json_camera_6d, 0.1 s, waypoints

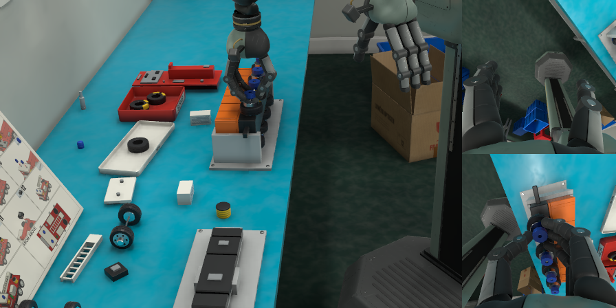R 44 -139 1570, 6 87 48, -96 -8 28, 22, tips 0 -19 145, 23 13 145, 0 21 147, -23 14 145. L 270 -153 1246, 7 87 49, -49 -39 78, 126, tips 0 76 145, 23 -74 147, 0 -74 147, -23 -74 147. Base. Camera 808, -7 -87 -49
{"right": {"position": [0.044, -0.139, 1.570], "rotation": [-0.285, 0.479, -0.830, -0.956, -0.083, 0.280], "gripper": 0.022, "thumb": [0.000, -0.019, 0.145], "index": [0.023, 0.013, 0.145], "middle": [0.000, 0.021, 0.147], "ring": [-0.023, 0.014, 0.145]}, "left": {"position": [0.270, -0.153, 1.246], "rotation": [-0.870, 0.293, -0.396, -0.487, -0.395, 0.779], "gripper": 0.126, "thumb": [0.000, 0.076, 0.145], "index": [0.023, -0.074, 0.147], "middle": [0.000, -0.074, 0.147], "ring": [-0.023, -0.074, 0.147]}, "base": [0.000, 0.000, 0.000]}

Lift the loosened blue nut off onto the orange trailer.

{"right": {"position": [0.044, -0.141, 1.569], "rotation": [-0.284, 0.479, -0.831, -0.957, -0.083, 0.279], "gripper": 0.007, "thumb": [0.000, -0.013, 0.143], "index": [0.023, 0.014, 0.145], "middle": [0.000, 0.012, 0.144], "ring": [-0.023, 0.014, 0.145]}, "left": {"position": [0.271, -0.153, 1.245], "rotation": [-0.870, 0.292, -0.396, -0.487, -0.394, 0.779], "gripper": 0.126, "thumb": [0.000, 0.076, 0.145], "index": [0.023, -0.074, 0.147], "middle": [0.000, -0.074, 0.147], "ring": [-0.023, -0.074, 0.147]}, "base": [0.000, 0.000, 0.000]}
